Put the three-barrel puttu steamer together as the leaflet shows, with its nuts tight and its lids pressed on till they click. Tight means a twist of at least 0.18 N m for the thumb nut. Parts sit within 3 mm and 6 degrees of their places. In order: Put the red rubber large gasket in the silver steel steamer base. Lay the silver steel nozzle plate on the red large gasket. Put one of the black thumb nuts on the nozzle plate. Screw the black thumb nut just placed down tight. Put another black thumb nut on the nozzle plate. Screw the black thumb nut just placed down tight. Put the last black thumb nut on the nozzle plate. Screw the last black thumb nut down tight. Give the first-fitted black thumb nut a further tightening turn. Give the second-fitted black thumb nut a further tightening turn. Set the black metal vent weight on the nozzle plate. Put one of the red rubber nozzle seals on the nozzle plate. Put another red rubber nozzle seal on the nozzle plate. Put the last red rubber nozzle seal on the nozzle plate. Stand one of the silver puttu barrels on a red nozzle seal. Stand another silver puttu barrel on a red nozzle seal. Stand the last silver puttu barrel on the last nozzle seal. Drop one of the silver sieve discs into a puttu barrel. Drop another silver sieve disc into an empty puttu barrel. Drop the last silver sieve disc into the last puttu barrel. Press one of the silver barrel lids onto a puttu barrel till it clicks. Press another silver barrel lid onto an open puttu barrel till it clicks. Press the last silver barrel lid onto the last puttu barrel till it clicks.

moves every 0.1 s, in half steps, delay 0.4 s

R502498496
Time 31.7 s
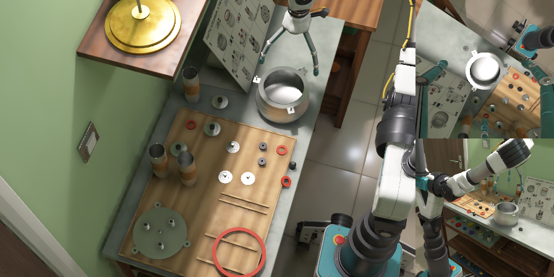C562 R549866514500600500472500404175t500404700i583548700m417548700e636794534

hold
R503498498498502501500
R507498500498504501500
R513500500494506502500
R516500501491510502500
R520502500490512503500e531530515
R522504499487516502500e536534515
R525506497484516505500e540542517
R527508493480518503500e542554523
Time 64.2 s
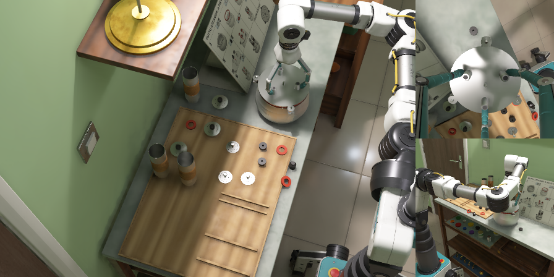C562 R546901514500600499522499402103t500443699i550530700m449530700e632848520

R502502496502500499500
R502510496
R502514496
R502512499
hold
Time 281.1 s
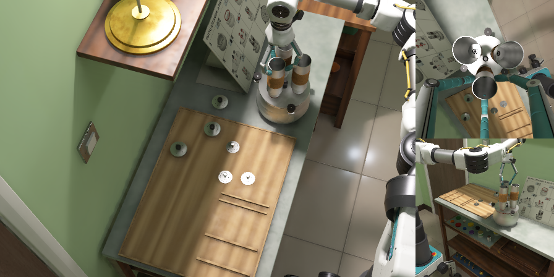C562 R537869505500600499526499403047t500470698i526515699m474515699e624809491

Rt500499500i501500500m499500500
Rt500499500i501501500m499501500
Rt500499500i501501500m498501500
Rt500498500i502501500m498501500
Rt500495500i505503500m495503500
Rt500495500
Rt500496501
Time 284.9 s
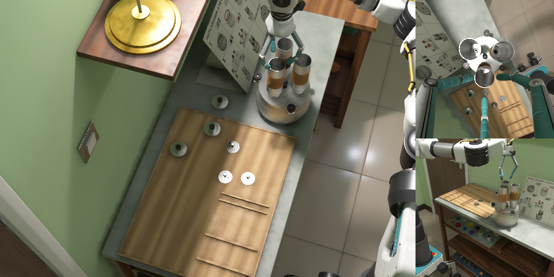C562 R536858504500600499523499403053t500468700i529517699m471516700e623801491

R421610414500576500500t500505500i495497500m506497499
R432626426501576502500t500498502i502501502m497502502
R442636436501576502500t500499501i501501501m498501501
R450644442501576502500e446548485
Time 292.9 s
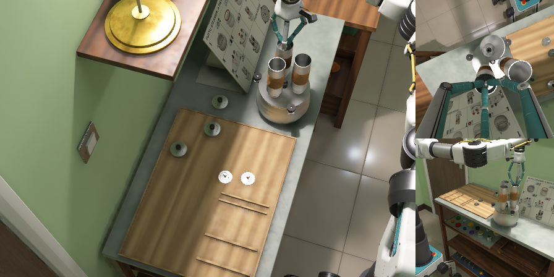C562 R545865525501600499406500467007t500493699i510506699m491505699e627802491

R500494497t500505498i492497497m509497497
R500492497t500502499i497499499m503499499
Rt500499500i501500500m499500500
Rt500498500i501500500m499500500
R502496496t500498500i501501500m498501500
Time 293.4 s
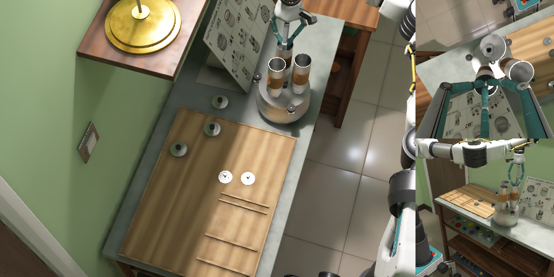C562 R545866525501600499406500467007t500493699i510506699m491505699e627802491

Rt500498500i502501500m498501500
Rt500497500i502502500m497502500
Ri501501500
hold
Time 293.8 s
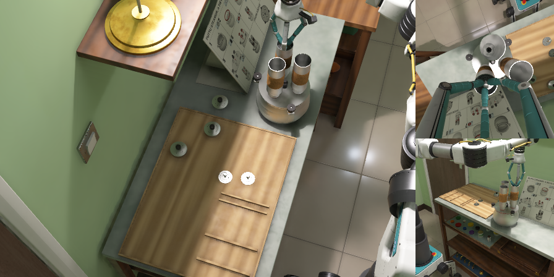C562 R545865525501600499406500467010t500491699i512507699m490506700e627802491

R502490496
R502476496i501500500m498501500
R499450488500496500500m497501500
R494422475500492500500t500498500i500499500m499500500
R486418441500486500500t500492500i504502500m496502500
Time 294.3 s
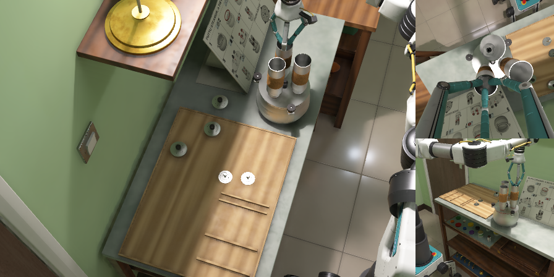C562 R545865525501600499406500467014t500489699i512508699m488507699e627802491

R473438400500482500500
R464480367500480500500
R458522352500478500500
R455556352500478500500
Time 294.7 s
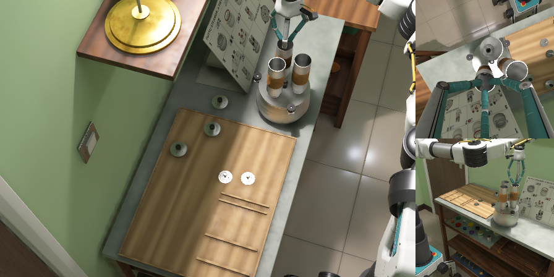C562 R545859524501600499406500466017t500487699i513508699m486508699e626801491

R456576356498478501500
R455588362498478501500i501500500e468514504
R456594366498478501500e460516503
R455596369498478501500
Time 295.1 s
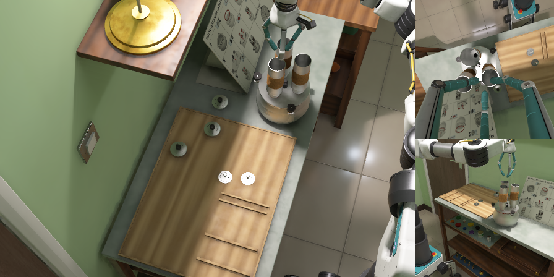C562 R539853506500600500410500456027t500480699i517510699m483510699e624801491

R456598371498478501500
R456600373498478501500
R457606375498478501500
R459612381498478501500
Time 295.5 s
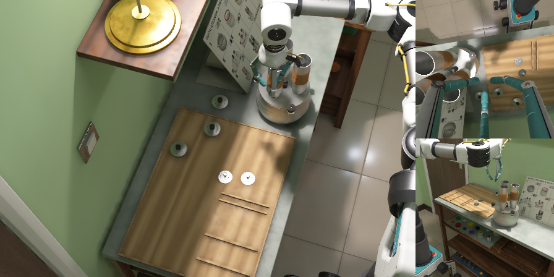C562 R531868483500600500417500444027t500480699i518510699m483510699e618804491

R462618389498478501500
R469624404501478502500
R474626422501480502500
R483614443501484502500e457544482
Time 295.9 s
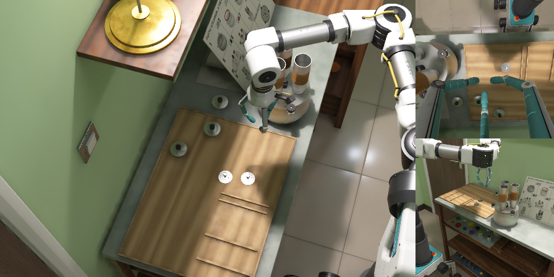C562 R523885462500600500425500434028t500480699i518510699m483510699e606809491

R489592466500488503500
R497562482500492503500
R500538493498494501500
R502518496
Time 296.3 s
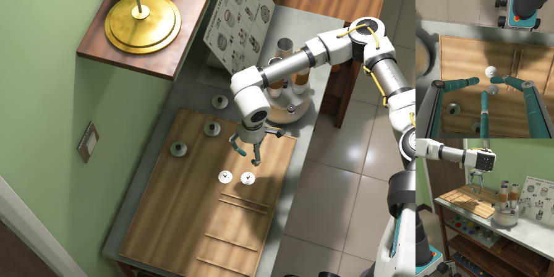C562 R517905445500600500433500425028t500480699i518510699m483510699e593819488

hold
hold
R500498497
hold
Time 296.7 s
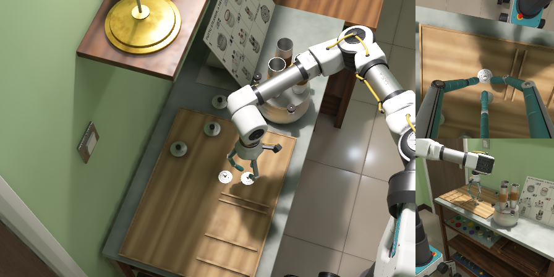C562 R515918441500600500438500422028t500480699i518510699m483510699e589823486

R500498497
R500500497
R500510497
R500524497
R502534496
R502536496
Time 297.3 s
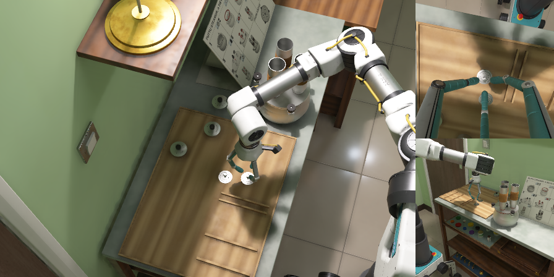C562 R515920441500600500439499421028t500480699i518510699m483510699e589824486

R503528498
R502520499t500502500i498499500m502499500
R500510497501500502500t500504500i496498500m504498500
R500504497t500504500
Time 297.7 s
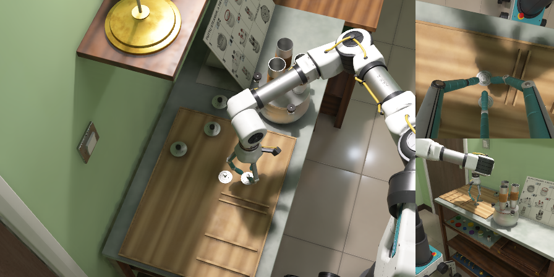C562 R515924441500600499438499421028t500480699i518510699m483510699e588825485

Rt500504500i496498500m504498500
R502500496t500504500i496498500m504498500
Rt500504500i496498500m504498500
Rt500504500i496498500m504498500
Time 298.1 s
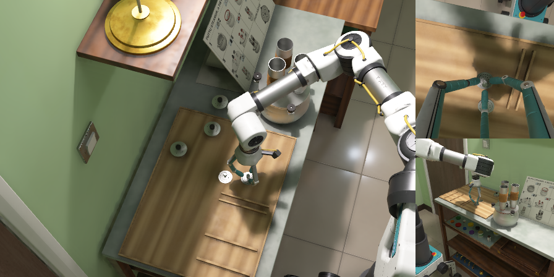C562 R515928441500600500438499421022t500483699i515509699m485509699e588827484

Rt500504500i496498500m504497500
R502498499t500505500i496498500m504497500
Rt500502499i497498499m503498499
Rt500506497i492495496m508495496
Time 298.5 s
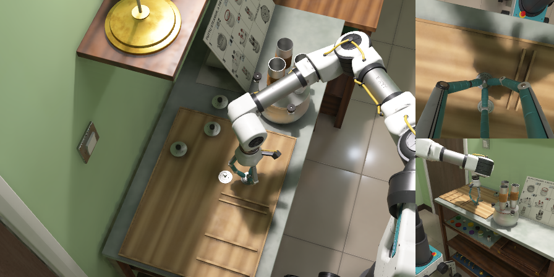C562 R515928441499600500438499421011t500488699i511506699m490506699e588827484

Rt500510496i487492494m513492494
Ri487492494m513492494
R502498499
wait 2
R502484499500498500500
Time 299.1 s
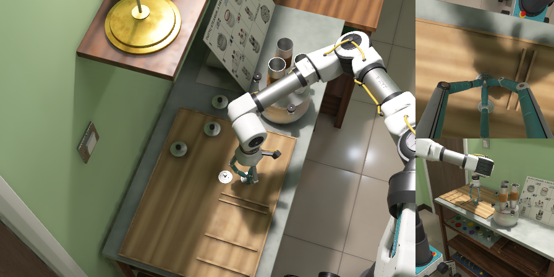C562 R515928441499600500438499421007t500490699i509505699m492505699e588827484

R503464500500492500500
R510428510500474500500
R520398527500452500500
R534374552500430500500
R546366573502416499500
R557366587502410499500
